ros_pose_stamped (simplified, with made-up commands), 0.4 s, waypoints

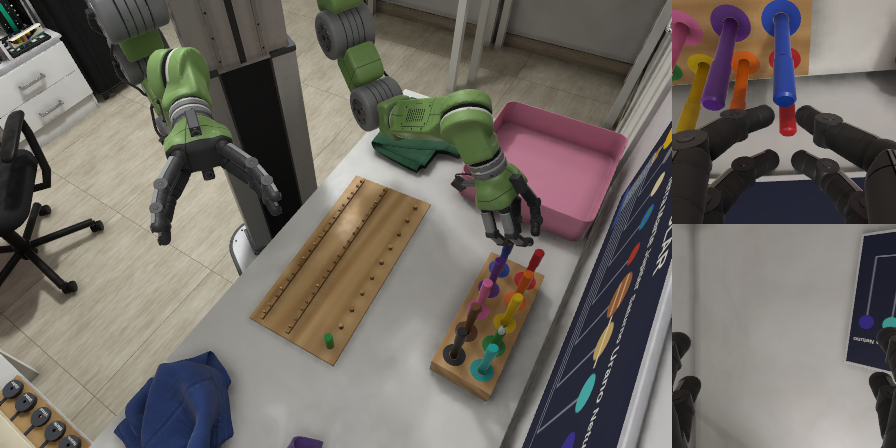R 535 -192 1185, 97 -11 -21, 9 99 -10, 126, tips 18 -74 147, 18 74 147, -18 74 147, -18 -74 147. L 636 285 940, 50 27 -82, -42 91 4, 14, tips 19 15 147, 18 -15 147, -18 -11 146, -18 14 146. Base. Camera 942 -183 1634, -57 21 -80, 43 90 -7
right_pose: {position: {x: 0.5346, y: -0.1922, z: 1.1847}, orientation: {x: 0.001, y: 0.777, z: -0.067, w: 0.626}}
right_gripper: {position: 0.1261}
right_thumb: {thumb_x: 0.0184, thumb_y: -0.0739, thumb_z: 0.1467}
right_index: {index_x: 0.0184, index_y: 0.0737, index_z: 0.1467}
right_middle: {middle_x: -0.0184, middle_y: 0.0737, middle_z: 0.1467}
right_ring: {ring_x: -0.0184, ring_y: -0.0737, ring_z: 0.1467}
left_pose: {position: {x: 0.6356, y: 0.2846, z: 0.9404}, orientation: {x: -0.200, y: 0.933, z: 0.084, w: 0.287}}
left_gripper: {position: 0.0139}
left_thumb: {thumb_x: 0.0187, thumb_y: 0.0151, thumb_z: 0.1467}
left_index: {index_x: 0.0184, index_y: -0.0148, index_z: 0.1466}
left_middle: {middle_x: -0.0184, middle_y: -0.0108, middle_z: 0.1462}
left_ring: {ring_x: -0.0184, ring_y: 0.0137, ring_z: 0.1463}
base: {forward: 0.0000, left: 0.0000, turn_left: 0.000}

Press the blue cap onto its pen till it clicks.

right_pose: {position: {x: 0.5348, y: -0.1921, z: 1.1846}, orientation: {x: 0.001, y: 0.777, z: -0.067, w: 0.626}}
right_thumb: {thumb_x: 0.0184, thumb_y: -0.0738, thumb_z: 0.1467}
right_ring: {ring_x: -0.0184, ring_y: -0.0736, ring_z: 0.1467}
left_pose: {position: {x: 0.6352, y: 0.2846, z: 0.9430}, orientation: {x: -0.200, y: 0.933, z: 0.084, w: 0.287}}
left_gripper: {position: 0.0009}
left_thumb: {thumb_x: 0.0188, thumb_y: 0.0078, thumb_z: 0.1468}
left_index: {index_x: 0.0184, index_y: -0.0076, index_z: 0.1467}
left_middle: {middle_x: -0.0184, middle_y: -0.0047, middle_z: 0.1466}
left_ring: {ring_x: -0.0184, ring_y: 0.0070, ring_z: 0.1468}
base: {forward: -0.0001, left: -0.0001, turn_left: 0.000}
